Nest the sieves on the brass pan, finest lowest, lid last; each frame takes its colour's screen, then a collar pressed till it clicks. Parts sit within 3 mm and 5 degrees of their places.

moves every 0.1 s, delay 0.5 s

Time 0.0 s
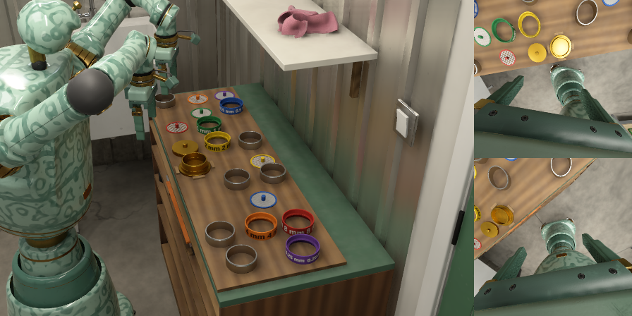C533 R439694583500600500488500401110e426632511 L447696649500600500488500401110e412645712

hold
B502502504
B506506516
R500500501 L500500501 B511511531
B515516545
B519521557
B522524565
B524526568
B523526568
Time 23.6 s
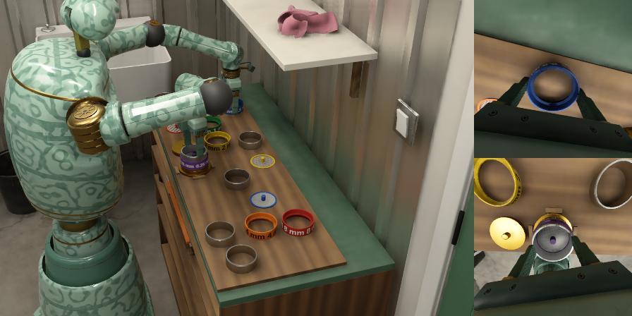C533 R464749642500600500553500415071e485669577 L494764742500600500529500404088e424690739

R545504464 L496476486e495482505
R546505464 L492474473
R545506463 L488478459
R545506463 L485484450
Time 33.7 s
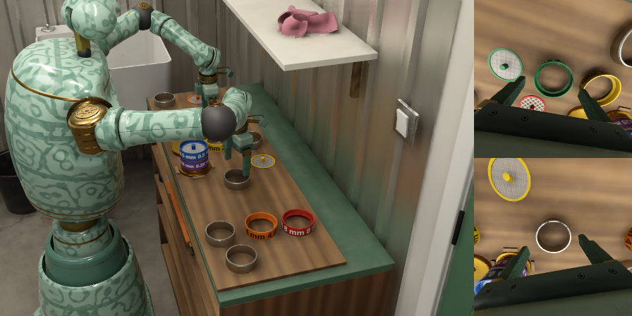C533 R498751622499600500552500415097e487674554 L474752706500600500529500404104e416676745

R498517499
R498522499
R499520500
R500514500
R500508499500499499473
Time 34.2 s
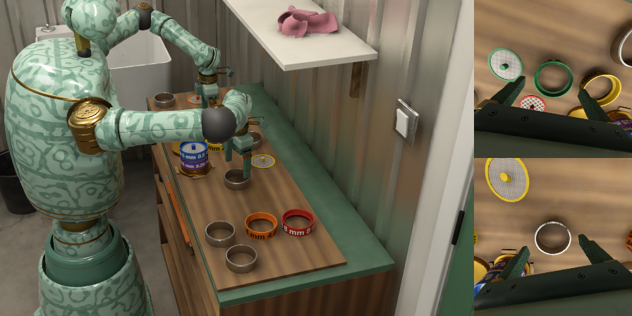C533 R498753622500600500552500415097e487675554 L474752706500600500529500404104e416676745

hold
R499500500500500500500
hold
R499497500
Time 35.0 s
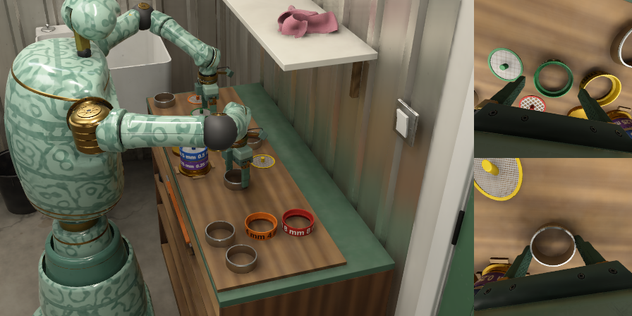C533 R498763622500600500553500415082e488681555 L474752706500600500529500404104e416676745

R479462512
R475466515
R471469517
R469471518
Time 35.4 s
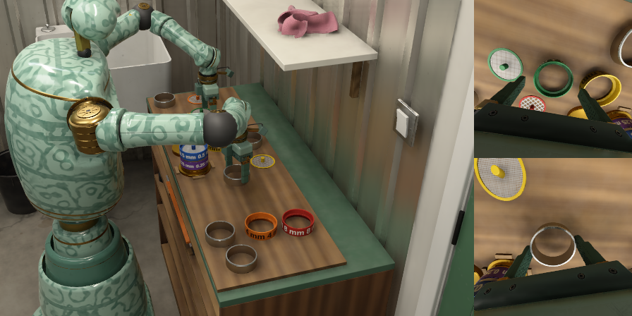C533 R498759622500600500553500415082e488679555 L474752706500600500529500404104e416676745

R467475519
R466480520
R463488521
R464495521501500500500
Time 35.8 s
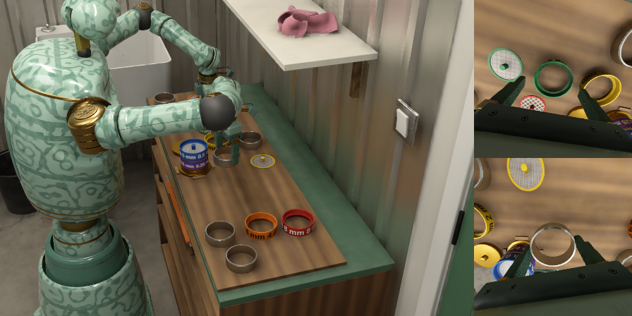C533 R489743627500600500553500415082e487669557 L474752706500600500529500404104e416676745

R470502517
R479507512
R488509506
R495508502
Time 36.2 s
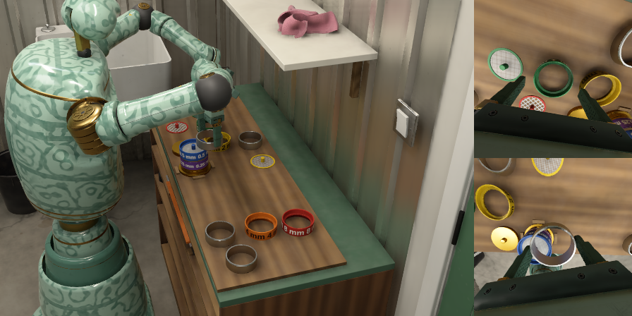C533 R475734635501600500553499415082e484660565 L474752706500600500529500404104e416676745

R499504500
R500502500
hold
hold
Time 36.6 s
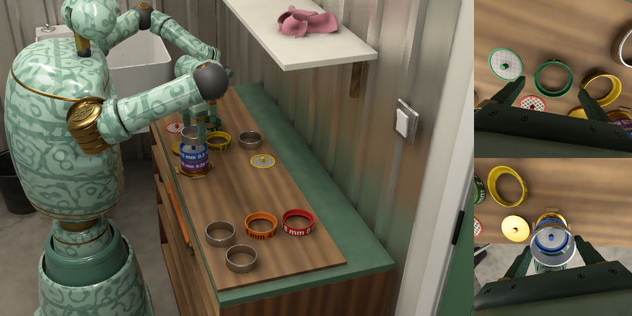C533 R464735642500600500553500415082e482657575 L474752706500600500529500404104e416676745

hold
R499505500
R499511500
R500513500
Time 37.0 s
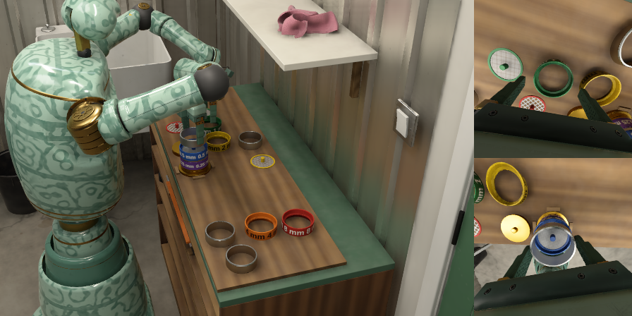C533 R464737642500600500553500415082e483659576 L474752706500600500529500404104e416676745

R500511500
R499508500
R499505500500500500510
R500503500500500500507
hold
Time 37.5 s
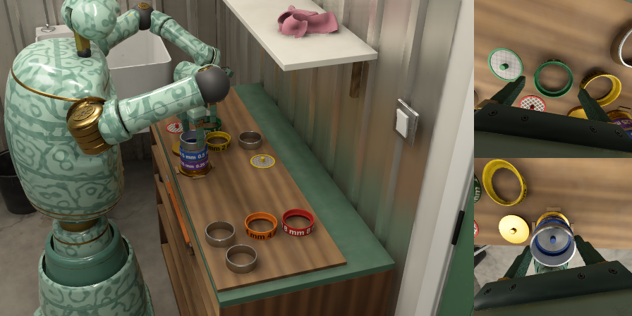C533 R463740642500600500553500415082e483660577 L474752706500600500529500404104e416676745

hold
R499497499 L500501500
R499489499 L500509499
R500483500 L499517498
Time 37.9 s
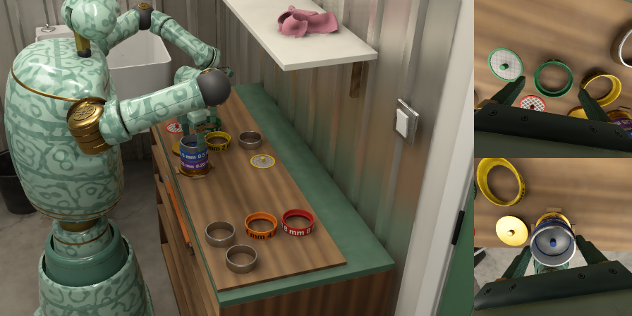C533 R464743642500600500553500415092e484663578 L474752706500600500529500404104e416676745

R500487500 L499523499
R500495500500500500482 L499524500
R500501500 L499519500
R500504500 L499510500
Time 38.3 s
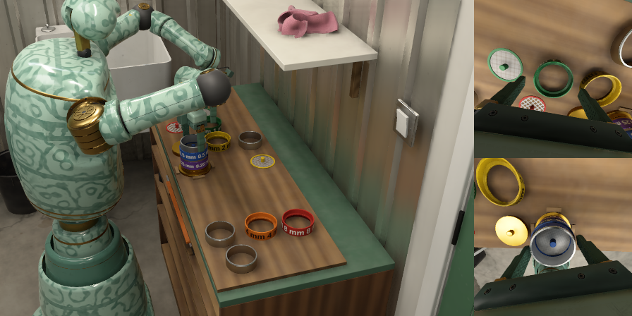C533 R463743642500600500553500415089e484663578 L474753706500600500529500404104e416676745

R499508499 L500503500
R499510499
R499510499
hold
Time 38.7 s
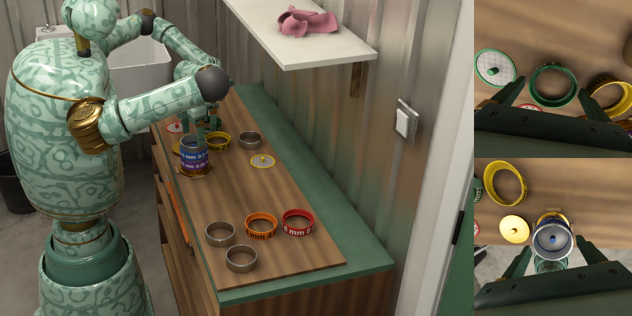C533 R464739642500600500553500415072e483660577 L474762706499600499529500404104e418681744

hold
L500500500
R499508499 L500500500501500500474
R499501498 L500499500
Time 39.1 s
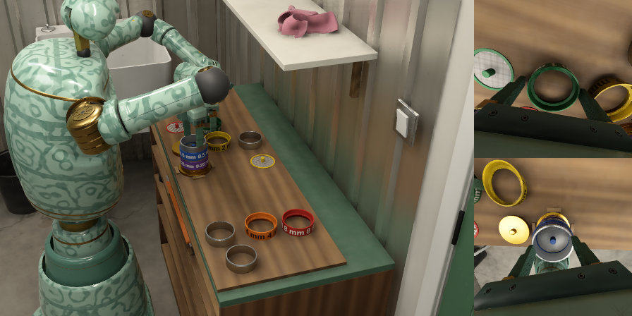C533 R464740642500600501553500415071e483661577 L474764706500600500529500404104e418682744

R501494493e501498492
R505489480e502495478 L500497500
R509487465500500500526e502492463 L500495499
R512492454e502496452 L500488499
R513499448e501502446 L499481497
R515503446499500500500e498506444 L498472489
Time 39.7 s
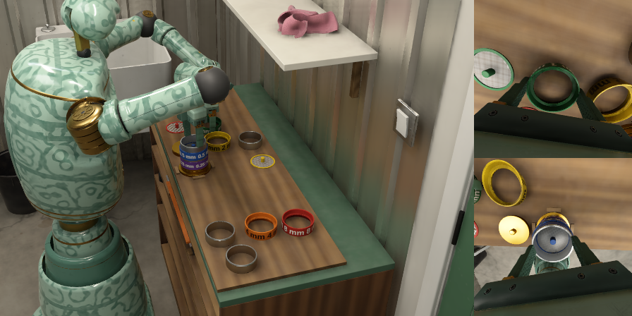C533 R464740642500600500553500415071e483661577 L474764706500600500529500404088e419682744

R515506445 L497467478
R514508446 L495469468
R514510446 L495473461
R514512446 L494476458499501500500
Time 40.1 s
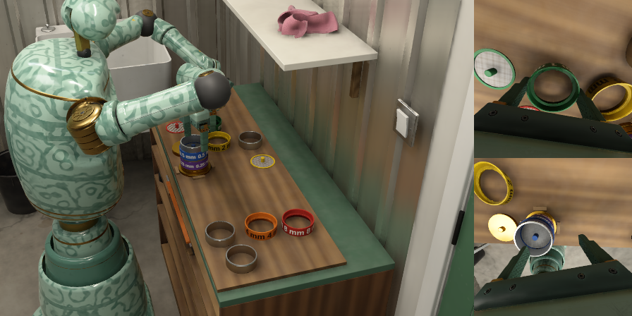C533 R467736630500600501553500415097e484659563 L474762706500600500529500404088e418681744

R514513446 L494477457
R514512447 L493478457
R514512447 L493478457
R514513446 L493479457
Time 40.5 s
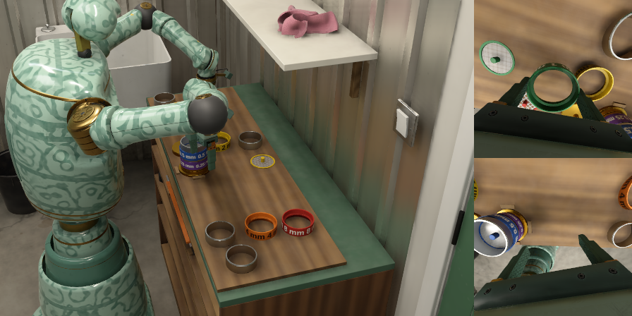C533 R473739608500600501553500415097e481663539 L473750698500600501529501404088e420674742

R514513447499500500500 L494480457
R512512453 L494482456
R510511461 L493485455
R508510472 L492491455
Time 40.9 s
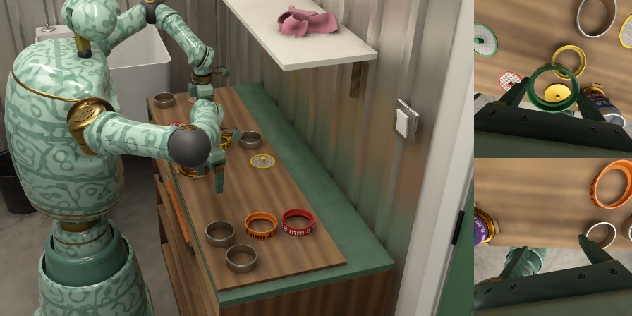C533 R480743586500600501553501415097e472670516 L470740680500600500528500404088e427666735

R504509482499500500500 L493497456
R502507491 L494504465
R501504497 L496508476
L498509488
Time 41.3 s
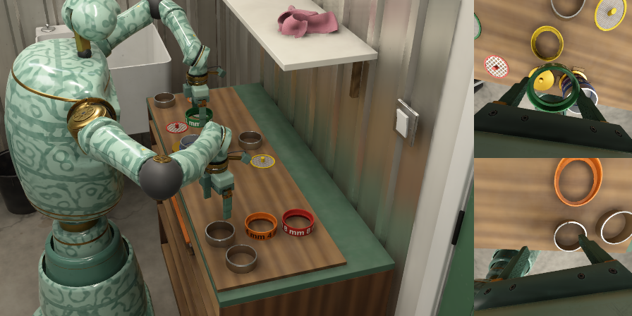C533 R485749566500600501553501415097e457678500 L467732663500600501528501404088e434658724

L499507495
L499505499
hold
hold
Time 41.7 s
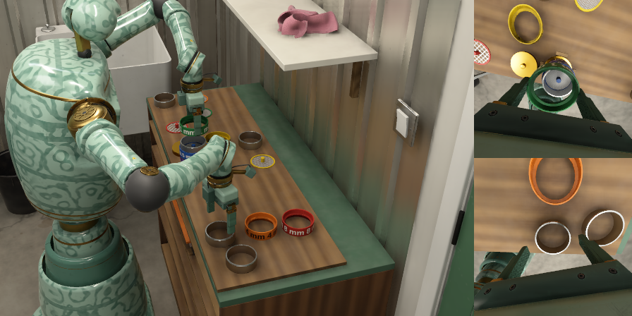C533 R488753557500600500553500415097e452681496 L464731645500600501528501404088e441655710

hold
L499506500
L499511500
L499513500
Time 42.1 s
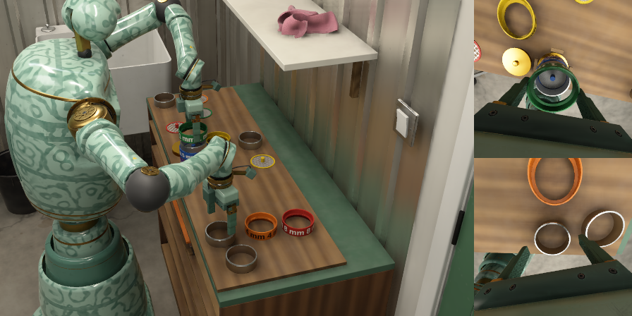C533 R488753557500600500553500415097e452681496 L464734642500600501528501404088e443656707

L499512501
L499511500
L499509500
hold
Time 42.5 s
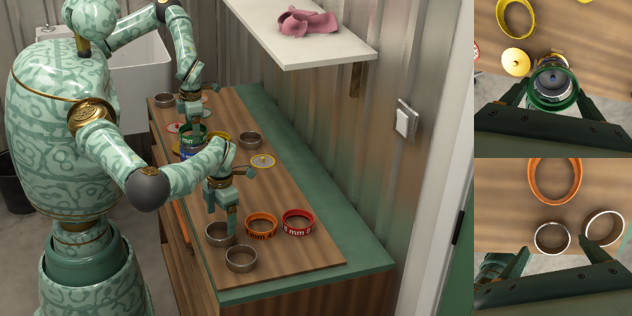C533 R488753557500600500553500415097e452681496 L464736642500600500529501404088e443657707

L500501500
hold
hold
L500501500499500499521
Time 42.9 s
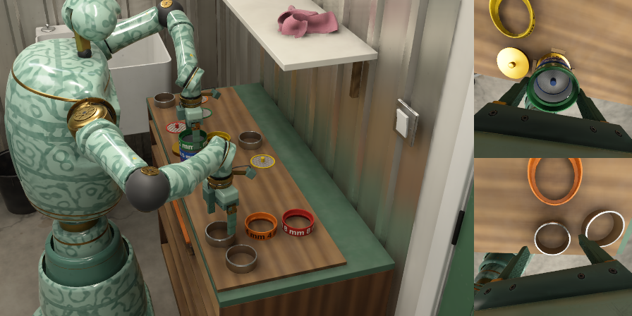C533 R488753557500600500553500415097e452681496 L464741642500600500528501404088e445660707

L500500500
hold
L499496500500500500500
L499486500
L500475503
L500471514
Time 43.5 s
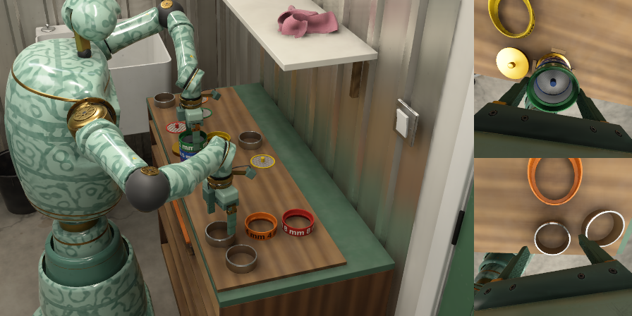C533 R488753557500600500553500415097e452681496 L464741642500600501528501404100e445661707

L500474526500500500460
L500486540500500500460
L500498549500500501460e477508542
L500506553501500501460
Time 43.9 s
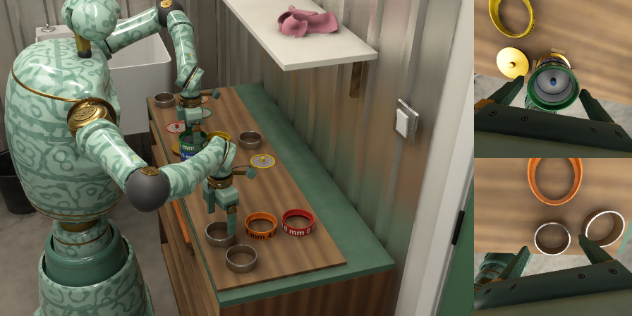C533 R488753557500600500553500415097e452681496 L463741642500600500529500404109e444659707

L501510553501500500466
L500512553
L500514553
L500515552
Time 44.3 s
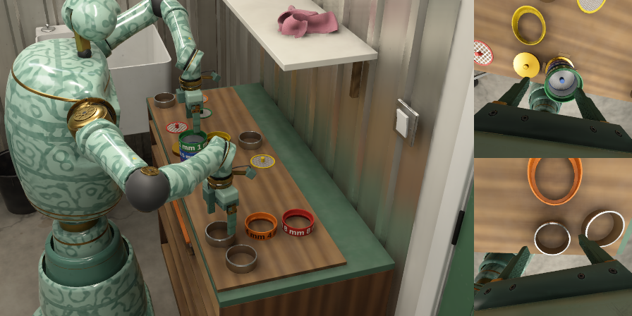C533 R488753557500600500553500415097e452681496 L464730652501600500528500404073e438654716

L500515552
L500514552501499500500
L499514552
L499514551
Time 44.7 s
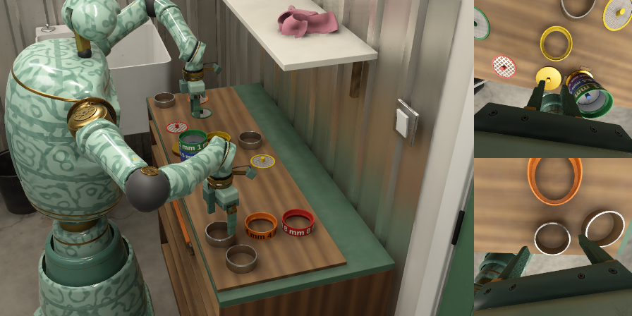C533 R488753557500600500553500415097e452681496 L464733673500600500528500404031e427660733

L500514552
L500514552
L500514551501500501500
L500513545
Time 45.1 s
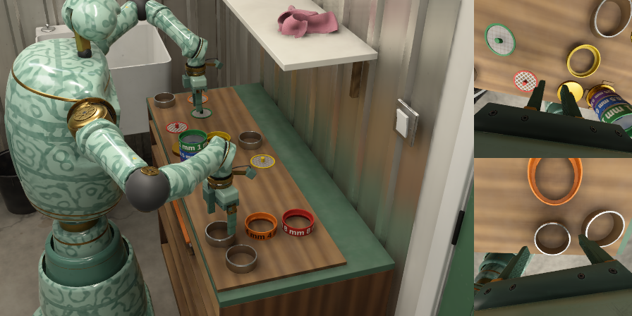C533 R488753557500600500553500415097e452681496 L465738692500600499528499404031e414668745

L500512538
L500511527
R499500500 L499509517
L499507507
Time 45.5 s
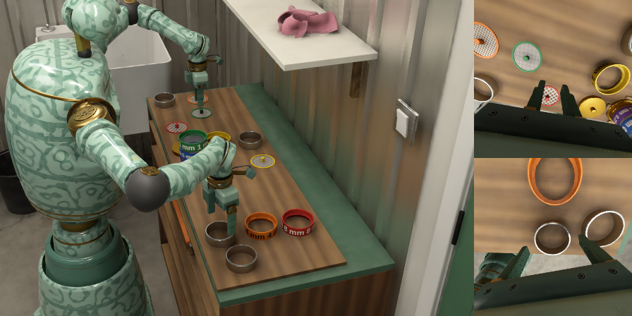C533 R488753557500600500553500415097e452681496 L465745716500600499529499404031e403674751

L500504502
hold
hold
hold
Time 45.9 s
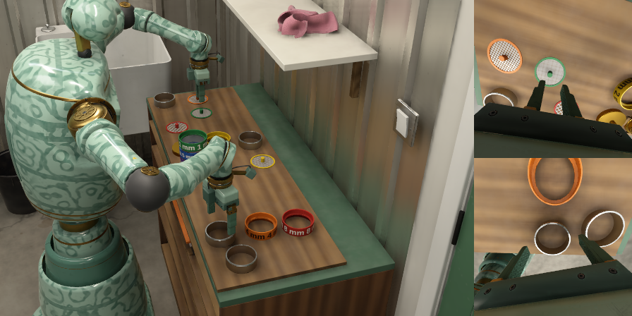C533 R488753557500600500553500415097e452681496 L465750731500600500529500404031e398678753

L501509499
L502518498
L501525498
L500525499
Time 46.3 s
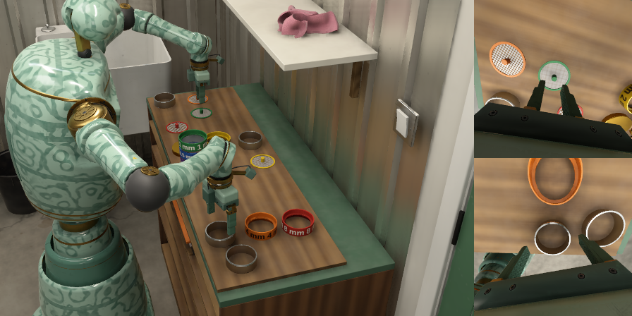C533 R488753557500600500553500415097e452681496 L465753734500600500529500404031e398679753

L499519500
L499511500500500499469
hold
L500499500
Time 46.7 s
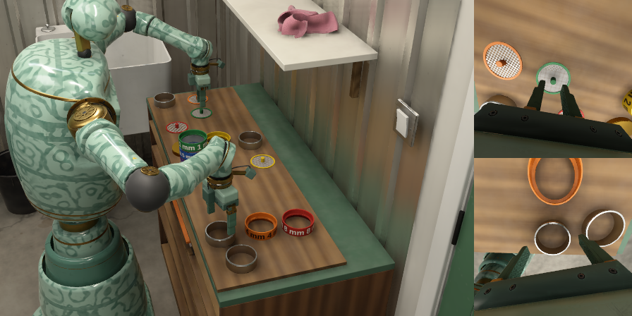C533 R488753557500600500553500415097e452681496 L466757734500600500529500404031e399681753

hold
L500497500
L500489499
L500480497
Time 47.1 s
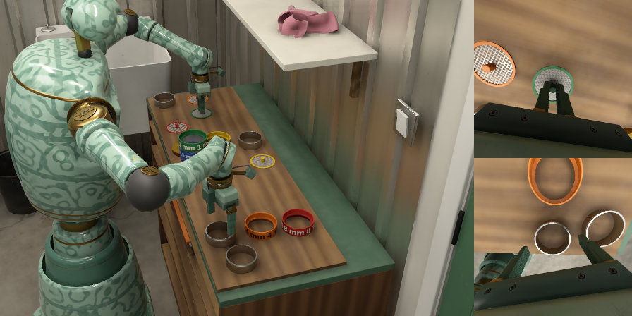C533 R488753557500600500553500415097e452681496 L466764734500600500529500404011e401684752

L500472488
L499469476e503483498
L500471464
L499475456
L499479452
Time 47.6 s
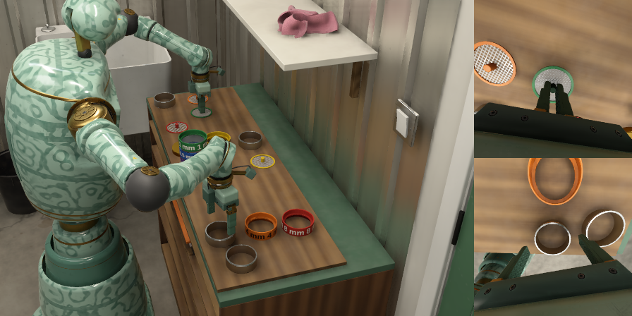C533 R488753557500600500553500415097e452681496 L466763734500600500529500404011e400684753

L500480451
L499480450
L499480450499500500500
L499481450
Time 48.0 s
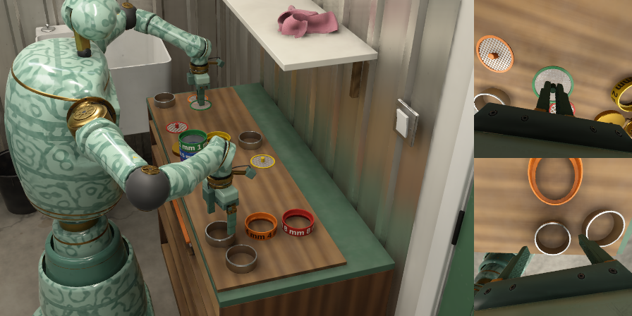C533 R488753557500600500553500415097e452681496 L466752727501600500529500404011e401678752

L499481450
L500480450
L499480450
L499481450
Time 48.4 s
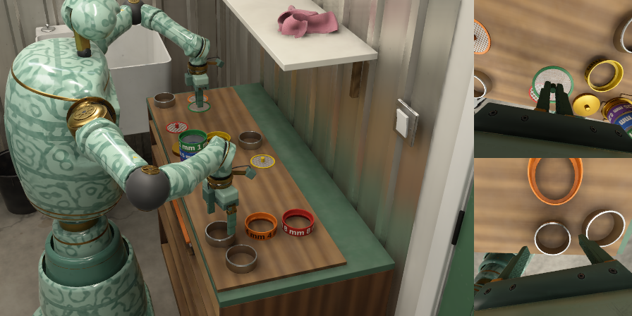C533 R488753557500600500553500415097e452681496 L465743705500600501529501404011e410672748

L499481450
L499483449
L499487449
L499492451
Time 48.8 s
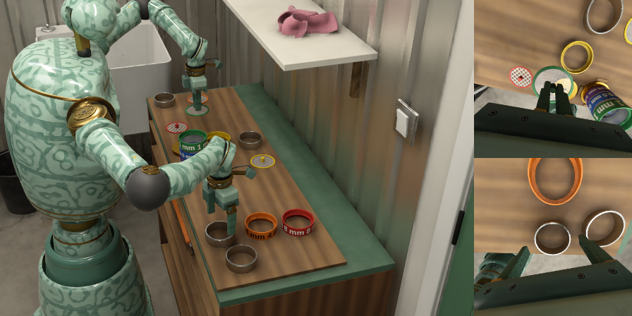C533 R488753557500600500553500415097e452681496 L465735684500600501529501404011e421664739

L499497455
L498503464
L498508475
L499509488
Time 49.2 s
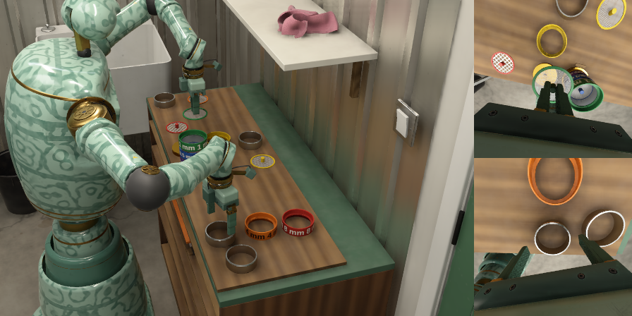C533 R488753557500600500553500415097e452681496 L464727664500600501529501404011e432656725

L500508496
L500505500499500499500
hold
hold
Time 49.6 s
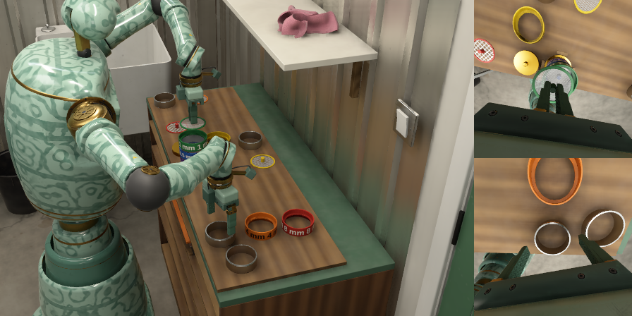C533 R488753557500600500553500415097e452681496 L464726645500600501529501404011e440652710

L500500500
hold
hold
R498508500 L499507500
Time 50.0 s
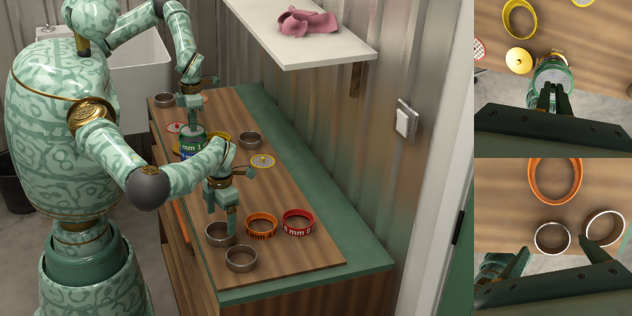C533 R488753557500600500553500415097e452681496 L464729642500600501529501404011e442654708

R497516500 L499515500
R498520499 L499517500
R499518499 L500514500
R499513500 L500511500
R500508501 L499508500
R500504500 L499505500
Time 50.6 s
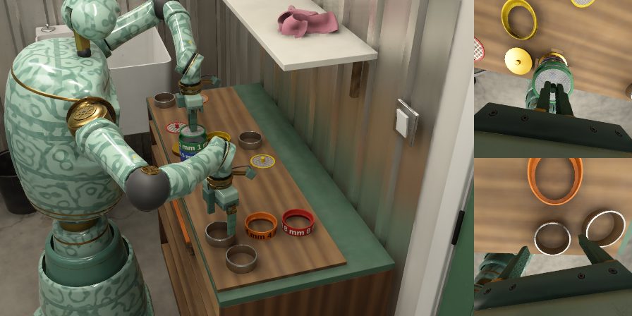C533 R488754557500600500553500415097e452681496 L464731642501600500529500404011e442655708

hold
hold
hold
R500499500500500500473 L500500500500500500515
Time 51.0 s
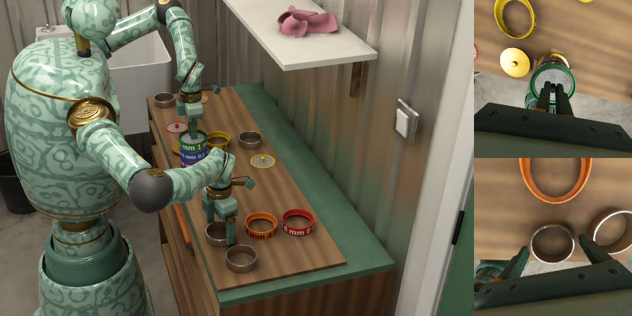C533 R487762557500600500553500415097e454683497 L464737642500600500529500404011e444658707

R500498500
L499499500
R499496501 L499497500
R499489501 L500490501
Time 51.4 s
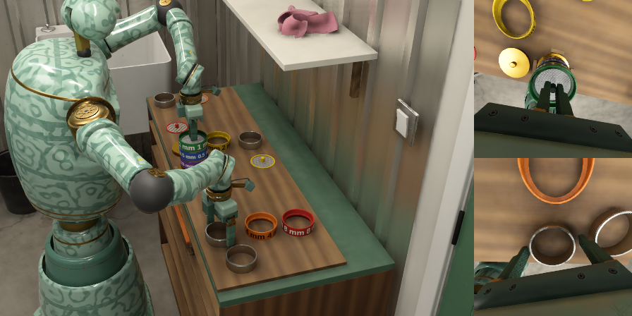C533 R487763557500600500553500415097e454683497 L464738642500600500529500404011e444659707

R499481502 L501484504
R497473511 L506482517
R494469524 L512486532500500500540
R490469538e525481520 L518493546500500501540
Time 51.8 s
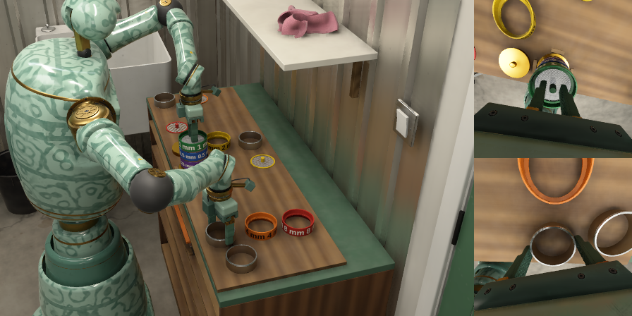C533 R487763557500600500553500415082e454683497 L464738642500600500529500404026e444659707

R487473548 L520501553500500501540
R486476552 L519511553500500500540
R485477553 L518520550501500500536
R485478553 L515532544501500500500
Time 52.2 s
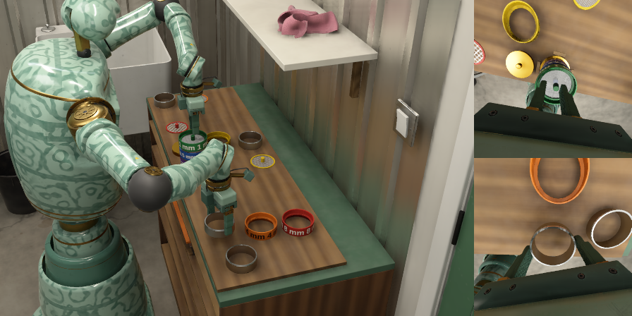C533 R486754560500600500553500415082e453682497 L466732646501600500529500404026e442656710

R486478554 L512540538
R486478554501500500500 L508538529
R485478554 L506529521
R485478554 L503518513
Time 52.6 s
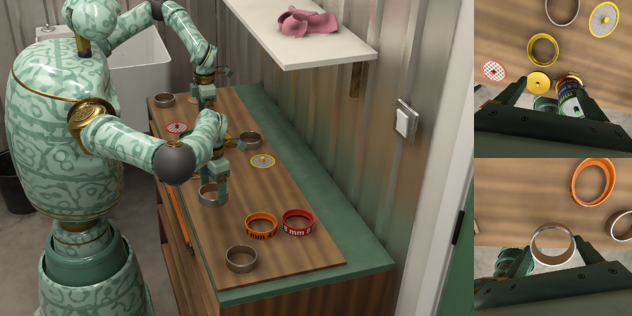C533 R481743579500600499553499415082e466673508 L474734667500600499529499404104e435660724

R485479554 L502510507
R485481555 L501504503
R485484555
R486490552 L499500500
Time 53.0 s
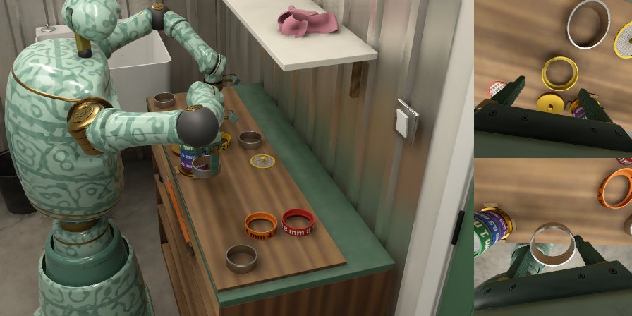C533 R475734601500600499553499415082e477662529 L479749681499600499529500404104e432672732

R487497546
R490504536
R493508525
R497509513
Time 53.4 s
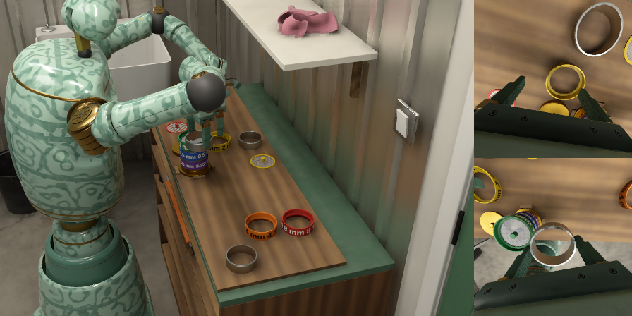C533 R469726623500600499553499415082e481653552 L480753684500600500529500404104e431675733

R499508505
R500505501
hold
R500500500
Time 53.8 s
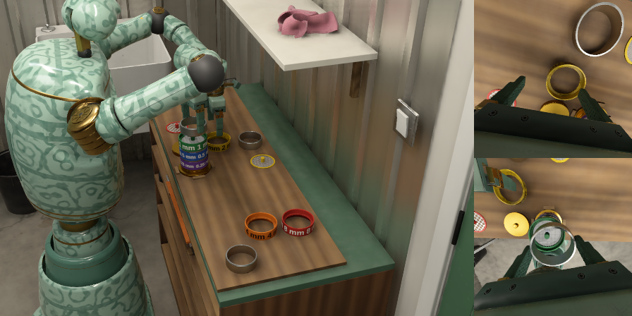C533 R464726640500600499553499415082e480650572 L480753685500600500529500404104e431675733

hold
hold
hold
R499505500
